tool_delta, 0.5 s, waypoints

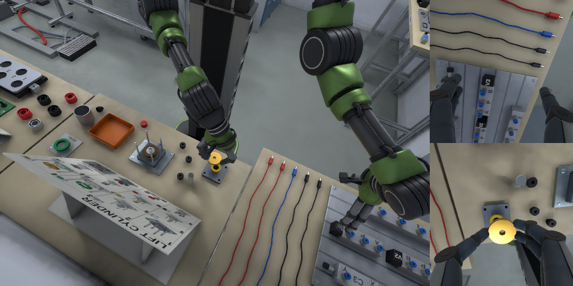R 66 628 372, -3 100 2, -89 -3 45, 40, tips 0 -29 145, 12 28 146, -12 29 147. L 436 586 224, 0 100 0, 36 0 93, 126, tips 0 75 145, 12 -74 147, -12 -74 147. Base. Camera 726, 9 82 56, 99 -10 0

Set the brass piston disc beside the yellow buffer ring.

R496488520501500500485t500509498i500493499m500491498 L500500500 B500500500
